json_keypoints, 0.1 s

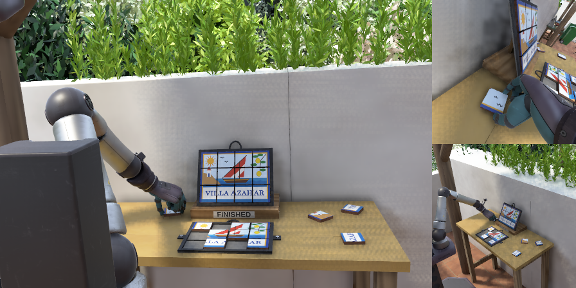R 626 32 15, 35 7 -94, 24 -97 1, 32, tips 16 13 124, 15 76 125, 6 43 71, -9 40 62, -21 40 56. Base. Camera -634 -350 500, 96 17 -20, 16 -98 -6
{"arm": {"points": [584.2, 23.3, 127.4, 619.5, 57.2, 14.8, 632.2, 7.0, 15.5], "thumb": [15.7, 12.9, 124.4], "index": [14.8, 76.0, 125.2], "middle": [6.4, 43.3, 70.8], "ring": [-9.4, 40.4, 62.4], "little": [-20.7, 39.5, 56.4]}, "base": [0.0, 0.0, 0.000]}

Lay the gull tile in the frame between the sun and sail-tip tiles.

{"arm": {"points": [583.0, 23.3, 138.4, 620.1, 49.2, 25.8, 629.0, 13.7, 26.5], "thumb": [16.7, 36.9, 120.5], "index": [17.3, 54.5, 120.4], "middle": [6.5, 43.3, 67.8], "ring": [-10.5, 40.4, 60.1], "little": [-20.7, 39.5, 54.5]}}
